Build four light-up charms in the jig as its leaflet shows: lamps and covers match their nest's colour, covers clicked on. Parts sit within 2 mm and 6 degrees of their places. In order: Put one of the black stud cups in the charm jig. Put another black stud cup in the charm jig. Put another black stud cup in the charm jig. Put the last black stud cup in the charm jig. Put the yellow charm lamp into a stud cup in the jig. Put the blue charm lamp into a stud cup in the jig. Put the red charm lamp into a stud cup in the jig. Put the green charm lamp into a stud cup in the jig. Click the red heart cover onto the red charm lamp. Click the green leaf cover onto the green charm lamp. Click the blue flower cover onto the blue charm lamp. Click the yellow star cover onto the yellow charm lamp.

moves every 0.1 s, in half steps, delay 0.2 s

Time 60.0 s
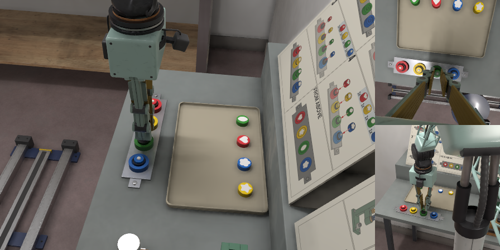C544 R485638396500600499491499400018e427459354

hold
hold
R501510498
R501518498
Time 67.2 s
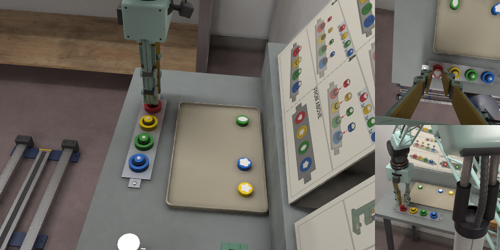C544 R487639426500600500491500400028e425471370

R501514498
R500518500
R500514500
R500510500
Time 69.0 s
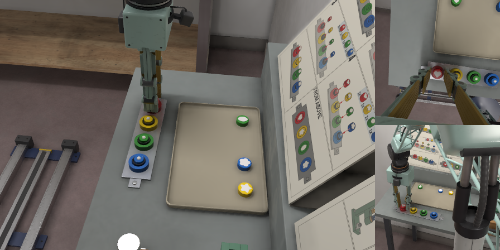C544 R487643426500600500491500400041e426474371

R500486500
R503472499
R514466497
R529474493
R553484488
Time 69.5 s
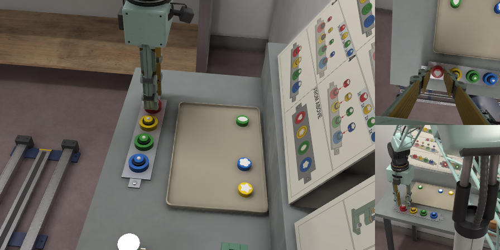C544 R487640426500600500491500400041e426472370

R570488484
R583494483
R588498481500498500500
R591500480501498498500
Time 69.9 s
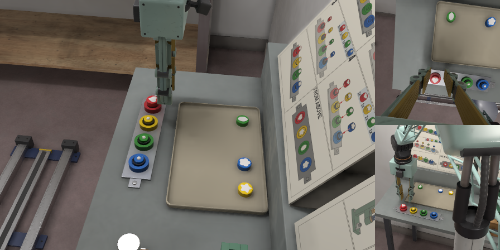C544 R497636424500600500491500400041e430473367

R594504479
R594504479
R591506480
R582510480
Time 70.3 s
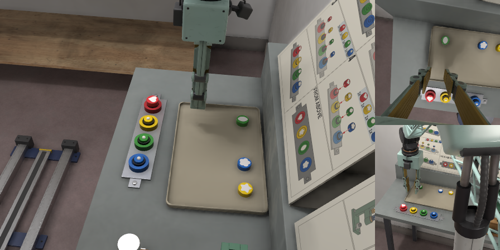C544 R516635420499600500492500400041e440483363

R572514485500498496500
R555520488
R538524492
R524526495502500496500
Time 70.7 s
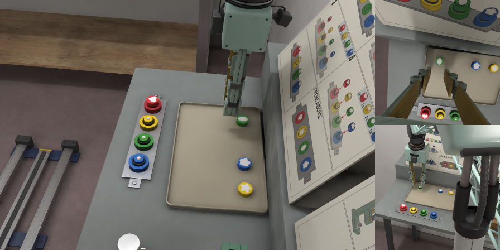C544 R534637416498600500493499400041e449495360

R512524498
R504516500
hold
hold
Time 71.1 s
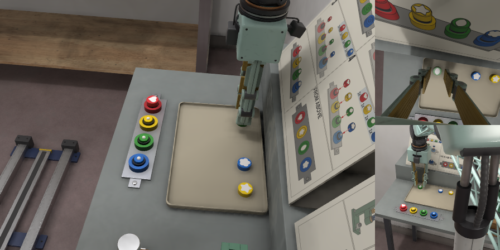C544 R540642415499600500493500400041e453502360

hold
R499508502
R499518502
R500520500
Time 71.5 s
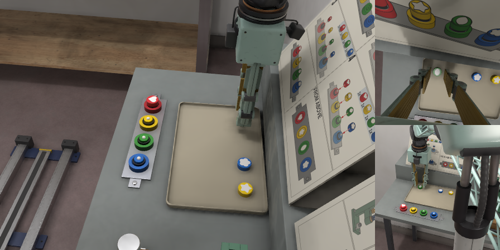C544 R540643415500600500493500400041e452501360

R500514500
R500506500
hold
hold
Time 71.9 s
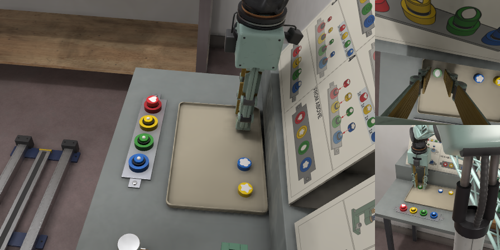C544 R540646415500600500493500400041e453503360

R500500500500500500460
hold
hold
hold
hold
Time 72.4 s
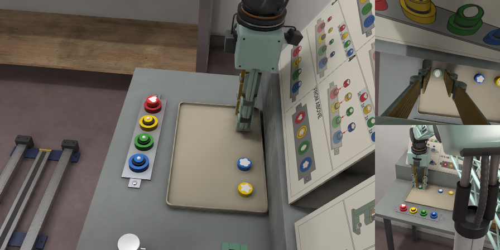C544 R540646415500600500493500400041e453504360

hold
hold
hold
R500480500
R498460499
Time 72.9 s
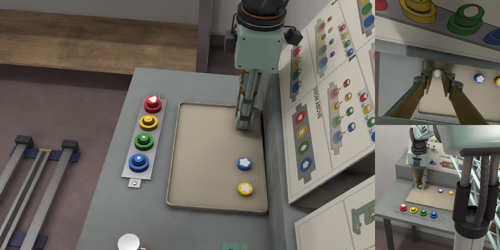C544 R540646415500600500493500400028e453504360

R485452494
R468462489
R444474483
R427480478499502502500
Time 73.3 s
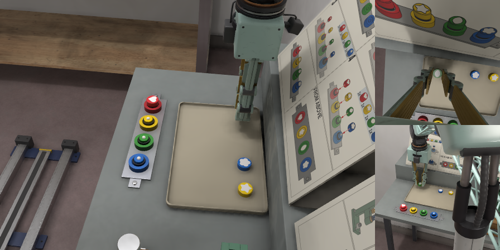C544 R538639415500600500493500400028e451498359

R412488472
R404492466
R401496467
R400500469498502504500
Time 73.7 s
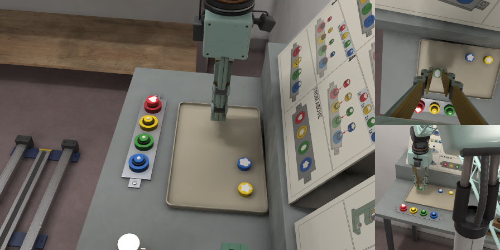C544 R522636409502600501492501400028e443482357

R400500469
R403500468496502505500
R412502472
R426506475
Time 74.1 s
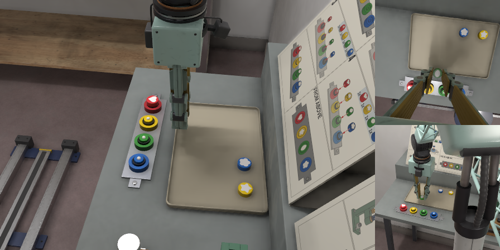C544 R501635402502600501491502400028e434467354

R442510482
R460510487
R477512493498502504500
R489512495
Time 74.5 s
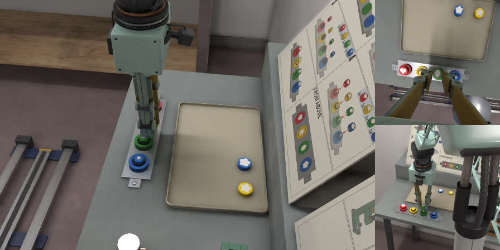C544 R487637397501600500491500400028e427459354

hold
R498504499
hold
hold
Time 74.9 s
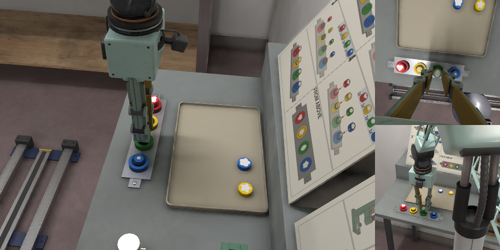C544 R484639396500600500490500401028e427460354

R500508500
R500514500
R500518500
R500512500
R500510500
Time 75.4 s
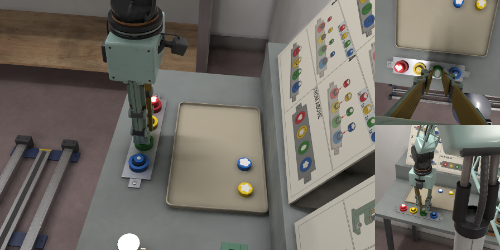C544 R484641396500600500490500401028e428461355

R500512500
R500516500
R500518500
R500518500
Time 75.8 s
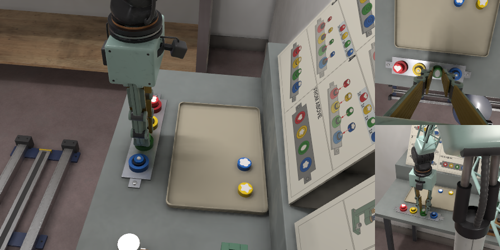C544 R484642396500600500490500401028e428462355

hold
R500512500
R500506500500500500512
hold
hold
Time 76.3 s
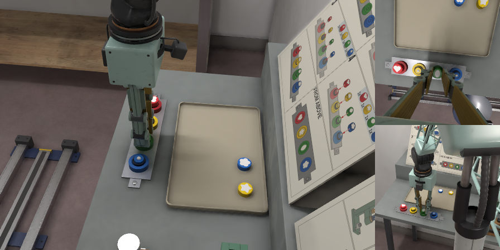C544 R484642396500600500490500401028e429462355

hold
hold
hold
hold
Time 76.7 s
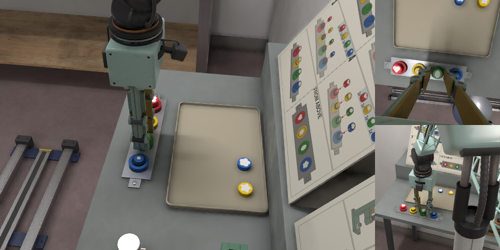C544 R484643396500600500490500401041e429462356

R500484500
R503472499
R513466495
R530474491
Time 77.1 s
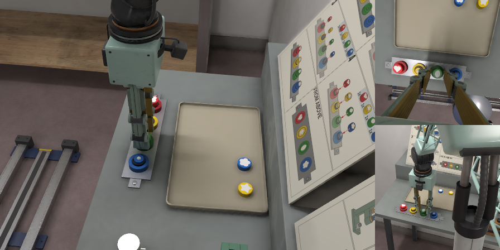C544 R484641396500600500490500401041e428462355

R554482486499498502500
R571488482
R585496477500498500500
R591498475
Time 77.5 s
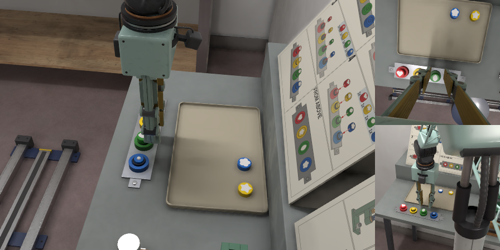C544 R492636394500600500491500400041e429460352

R593500474501498498500
R595502475
R595502475
R593504474
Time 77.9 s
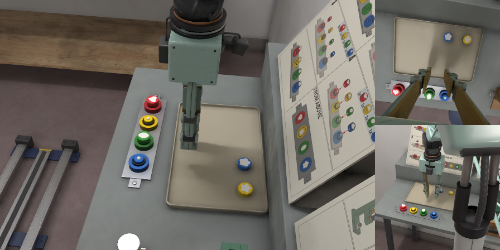C544 R511635389499600500492500400041e438467347

R584510475502498496500
R571514480
R554520486
R539524490500500496500
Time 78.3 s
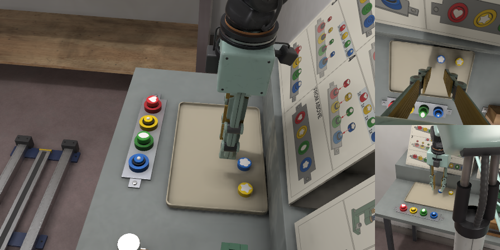C544 R530636384498600500493500400041e448477343

R524526495
R514524497
R503514499
R500506500
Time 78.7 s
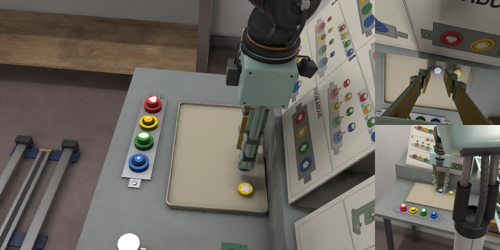C544 R538641383499600500493500400041e454485341

R500500500
hold
R500502500
R500510500
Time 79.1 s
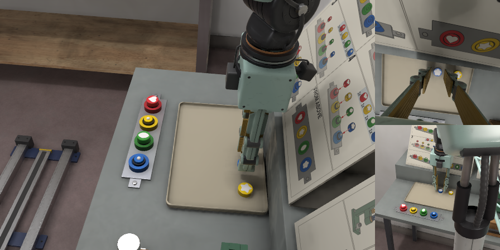C544 R538642383500600500493500400041e454485342

R500518500
R500520500
R500512500
hold
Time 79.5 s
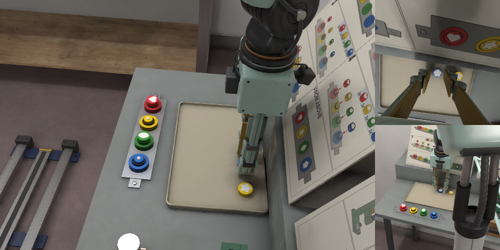C544 R538645382500600500493500400041e455487342

R500502500
R500500500500500500460
hold
hold
hold
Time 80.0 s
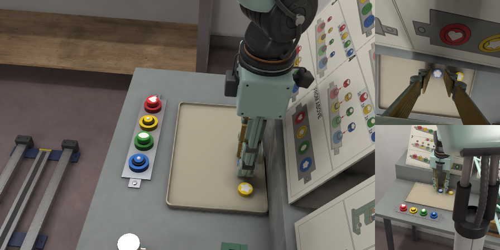C544 R538646382500600500493500400041e455488342

hold
hold
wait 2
R500480500
R498460499
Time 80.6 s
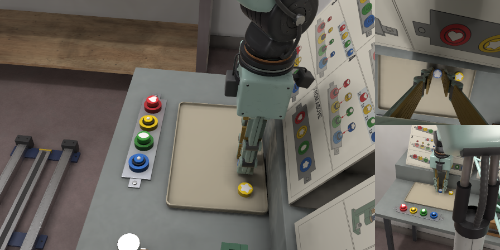C544 R538646383500600500493500400028e455488342

R485452500
R468462499
R445474501
R428480500
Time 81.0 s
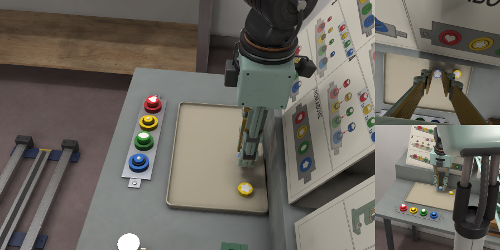C544 R537640382500600500493501400028e453483341

R413490500
R405496499498502504500
R402498500
R402500500
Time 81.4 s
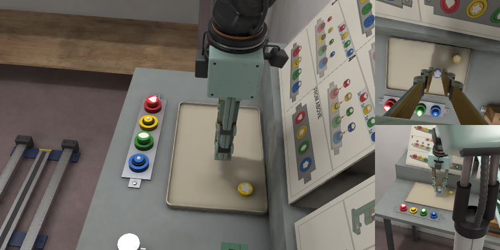C544 R523636382501600501493501400028e445471341

R402500500
R405502499498502504500
R413502500
R426506499
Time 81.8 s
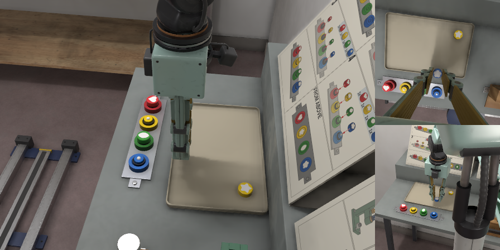C544 R502636382502600500492501400028e435460343

R446508499
R461512499
R476512501
R487510499
